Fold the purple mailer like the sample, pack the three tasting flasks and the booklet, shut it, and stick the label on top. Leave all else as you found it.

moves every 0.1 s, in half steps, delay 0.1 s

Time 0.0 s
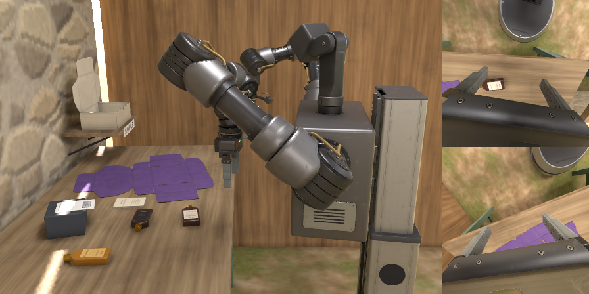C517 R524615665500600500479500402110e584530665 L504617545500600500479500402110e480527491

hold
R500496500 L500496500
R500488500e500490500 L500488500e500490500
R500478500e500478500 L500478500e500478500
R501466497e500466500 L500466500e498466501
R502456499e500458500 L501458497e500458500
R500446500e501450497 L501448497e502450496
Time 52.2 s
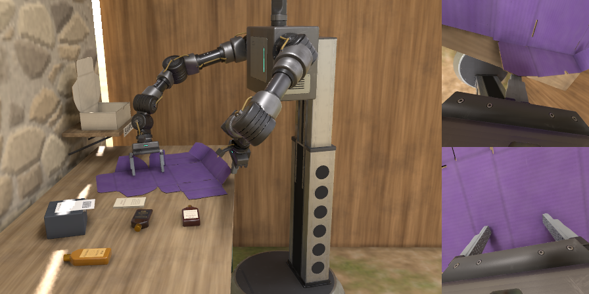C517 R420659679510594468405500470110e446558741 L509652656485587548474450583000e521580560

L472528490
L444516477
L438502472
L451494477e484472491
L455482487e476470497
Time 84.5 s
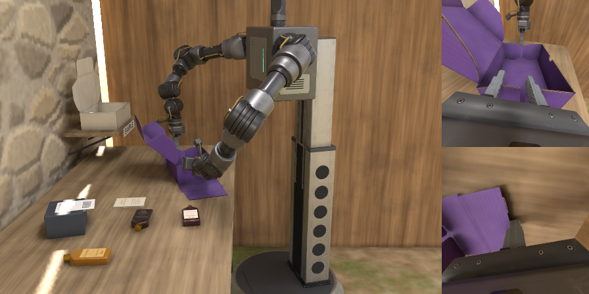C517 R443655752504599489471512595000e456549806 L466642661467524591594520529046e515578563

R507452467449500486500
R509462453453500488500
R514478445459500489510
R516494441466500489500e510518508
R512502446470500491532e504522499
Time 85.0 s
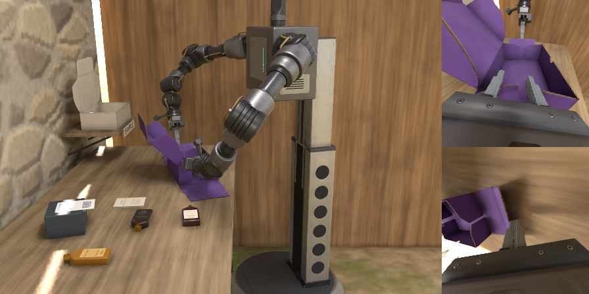C517 R446647741515587452475550583016e464550817 L466642661467524591594519529047e515578562

R513496451470500491500e506520501
R511480459467500491536
R511478459463500488500
R511490459463500488540
R508510468463500488500
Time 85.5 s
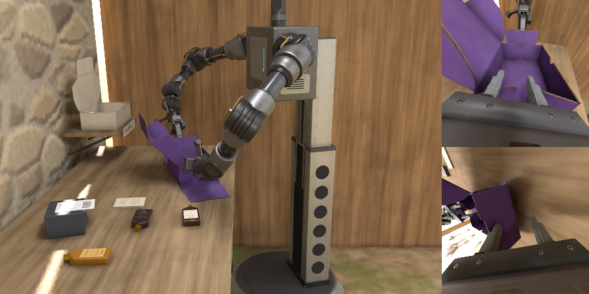C517 R449644731522567430480574564080e466555818 L467642661467524591594518529047e515578562

R503524483467500491500 L497516499
R500522493479500494500
R501512497493500497500
R498504497
hold
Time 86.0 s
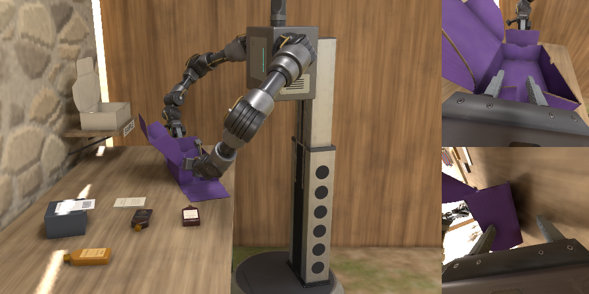C517 R450647729525557422483582554086e468562817 L466642662467525591594519529047e515578563

R499502498
hold
R506502477496500498495
R517500436488500496500
R523490415493498497481
R519472427508498502500
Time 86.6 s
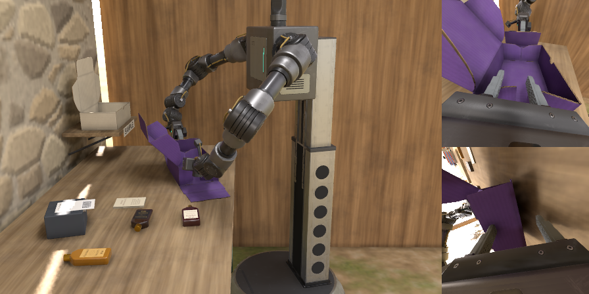C517 R453646720526553419485585550069e467566814 L466642661467525591594519529047e515578563

R515464440524500508484
R518470437539500512500
R518484437552500520495e436456430
R516500448563502533500e425452399
R507512467571504544497e420454363
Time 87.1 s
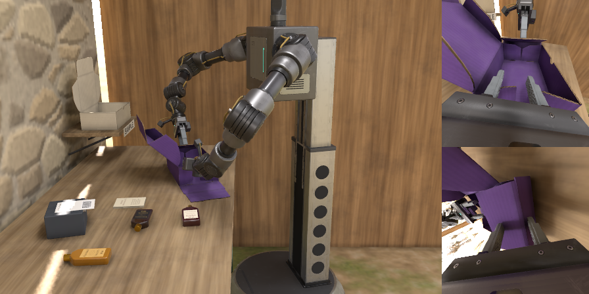C517 R457640706515581443474558577050e455556800 L466642662467525591594519529047e515578563

R495518482574508549500e421454317
R481524493571512551496e437462280
R472530497563516554500e466478258
R465546502550516553496e496508281 L499514496
R464566507535514549500e519536324
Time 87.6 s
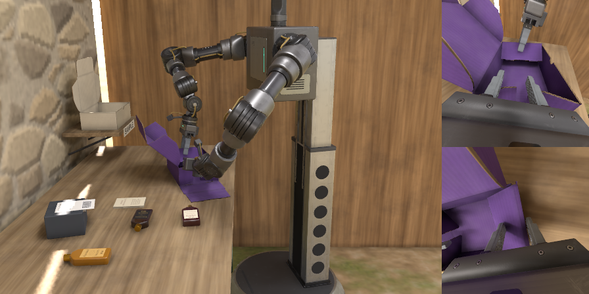C517 R454647703471595495472497596040e443550750 L466642661467524591594519529046e515578563

R469564511522510536500e526536374
R481536511514506522500
R491510508508504509500
hold
R497502507503502501484
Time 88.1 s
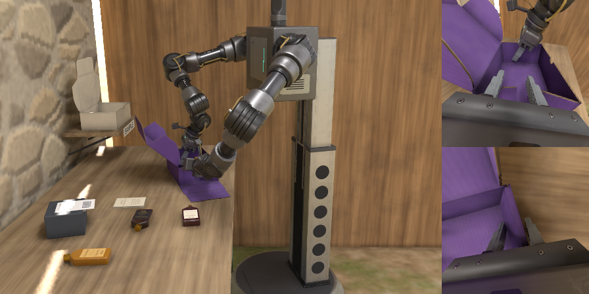C517 R450655705454589507479482596040e447555732 L466642661467524591594519529047e515578562

R495500511502500499500
R495500511502500499462 L501514494
L505516489
R495502503496498498500 L508514483
R494502502489496495500 L509514477
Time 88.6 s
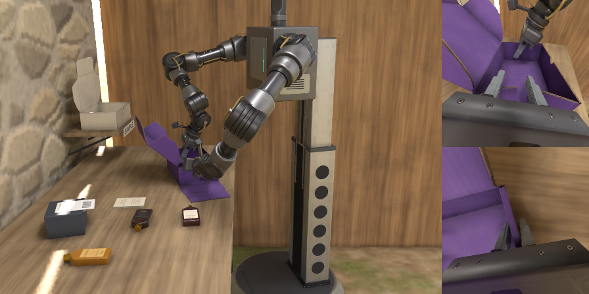C517 R451654705456590499474489596015e445554738 L466642660466524591594520529046e515578562

R494504502484494494500 L510516476
R493506504485494496500e496520584 L513514479498500497500
R493506507493498497500e503528563 L514514486
R494502502497502499500e503516527
L508512494
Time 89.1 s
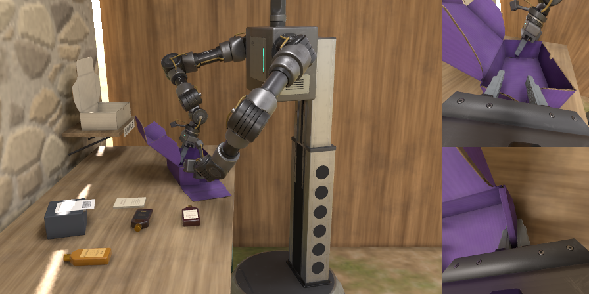C517 R450654706460591487469500595009e444557756 L467643656466525591593519530046e518577560

hold
hold
hold
R497508499500504500508
R497514499
R497520499500504500500
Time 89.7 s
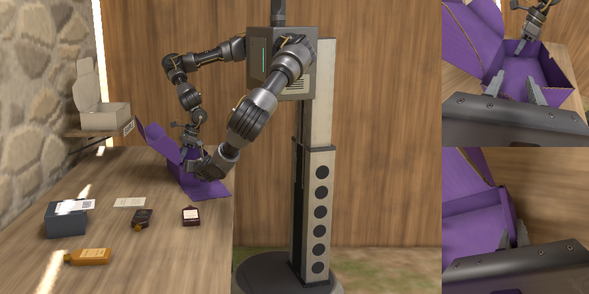C517 R450655706460591487469500595009e444557757 L468643656466525591594519530046e518577560

R497526499500502500508
R497532499
R497534499
R496532501501502504508
hold
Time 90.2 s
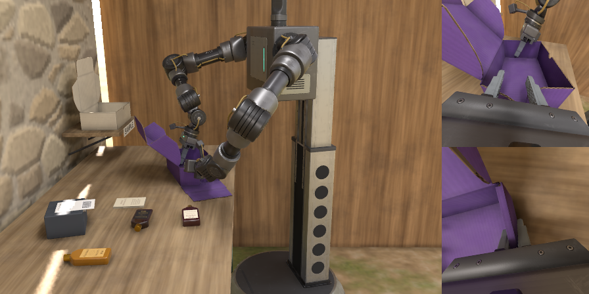C517 R451657706464593488469500595010e444558758 L468643656466525591593519530046e518577560

hold
hold
R492520498498502511507 L503494498
R492516498 L506478491498500497500
L512464463498492489500
L515462437496480479496
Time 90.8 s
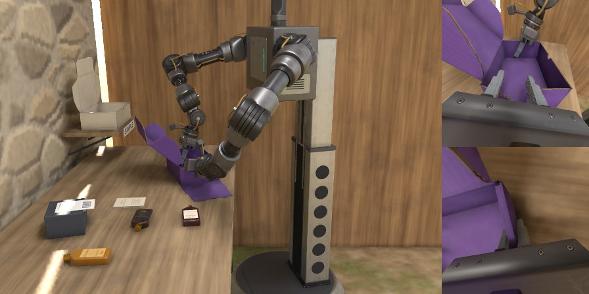C517 R451657706464593488469500595010e444558757 L469640655466526590594518530047e520573556

L518476433492470467500
L510490447489462459491
L507500459489460455500
L506502462489458455496e517462479
L507504464489458455500
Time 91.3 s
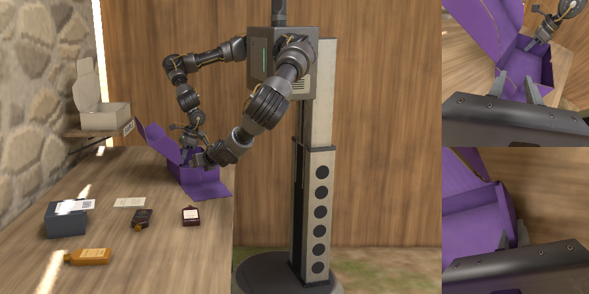C517 R451657706464593488469500595010e444558757 L473636639452549573580490559034e531562546

L508506466487458456496
L509508467486460454500
L509508467488460453495
L509508467488458453500
L512510468488458453495
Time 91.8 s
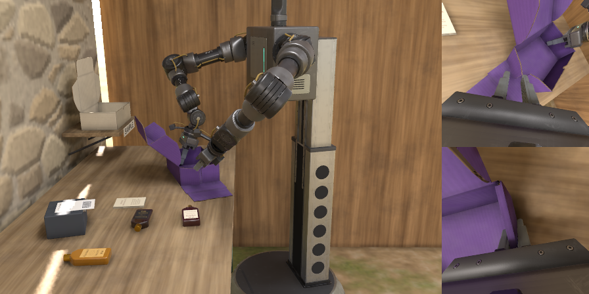C517 R451657706464593488469500595010e444558757 L476637632453572551549473583025e528553545

L515510468486460454500e449464517
L514510467486460454495
L517512464486458454500
L517516460483458453495
L520522458483458453500
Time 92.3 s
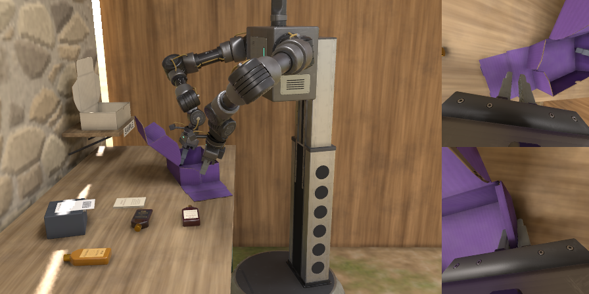C517 R451657706464593488469500595010e444558757 L481639622474593526499473596010e513543551

L522530454482460455496
L526554442476468461500e457512533
L523574434474478469495e478548524
L522574442478488481500e491554516
L514556459484496491500e497538509
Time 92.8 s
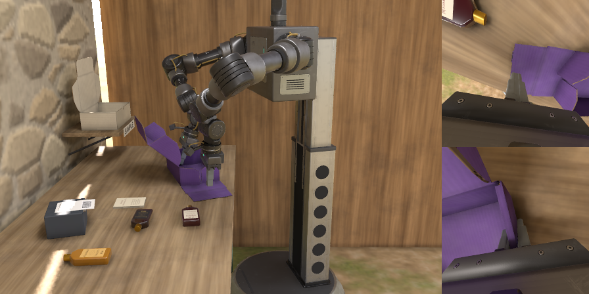C517 R451657706464593488469500595010e444558757 L487651609498600506471494595000e505548557

L506530479491500497500
L500512493
hold
hold
hold
